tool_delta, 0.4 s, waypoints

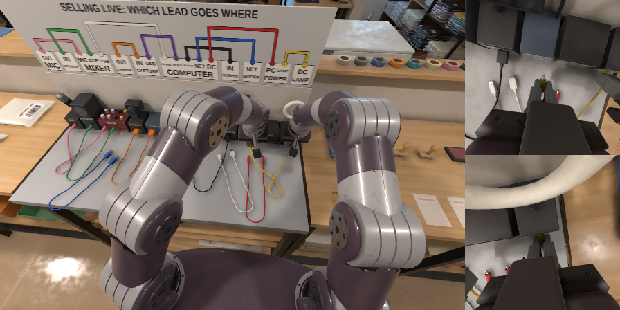R 224 616 539, 4 94 33, 99 0 -10, 10. L 71 589 518, 4 94 34, 99 -1 -10, 10. Base. Camera 652, 0 79 62, 100 0 0

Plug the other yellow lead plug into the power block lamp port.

R508500503500501500490 L500500500500500500490 B500500500
